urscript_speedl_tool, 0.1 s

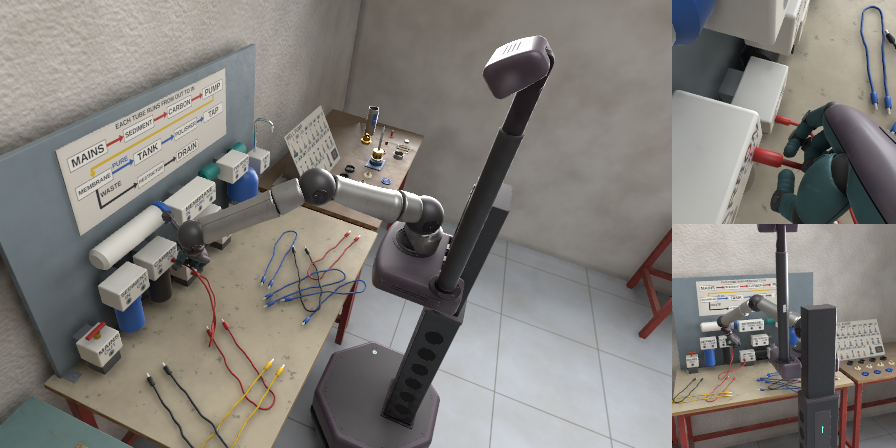R -340 984 953, -51 86 -10, 41 34 85, 4, tips 15 35 104, 18 64 107, 6 45 62, -10 43 55, -22 42 51. Base. Camera 1161, 9 62 78, 99 -14 0

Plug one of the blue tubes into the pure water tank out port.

speedl(in_tool([0.003, 0.005, 0.000, 0.00, 0.03, 0.01]), a=5)
rq_move(240)
set_thumb([0.010, -0.011, 0.010])
set_index([0.000, 0.000, 0.000])
set_middle([0.000, 0.000, 0.040])
set_ring([0.000, 0.000, 0.000])
set_little([0.000, 0.000, 0.000])
set_base([0.000, 0.000, 0.00])
